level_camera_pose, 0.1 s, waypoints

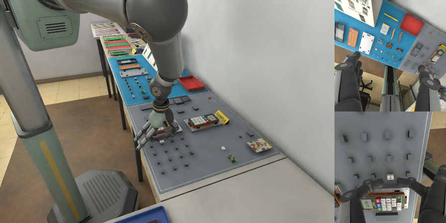R -19 529 585, 1 100 1, -93 1 -37, 26, tips 0 -23 129, 23 103 129, 0 21 131, -23 102 129. L -58 128 1158, 0 100 0, 65 0 -76, 126, tips 0 76 145, 23 -74 147, 0 -74 147, -23 -74 147. Base. Camera 557, 0 56 83, 100 0 0
R495632396501600501407501463026t500500500i500500500m500500500r500500500 L485532540500600500565500424126t500500500i500500500m500500500r500500500 B500500500

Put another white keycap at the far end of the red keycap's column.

R495634396501600500406501465020t500504500i500499501m500496500r500499501
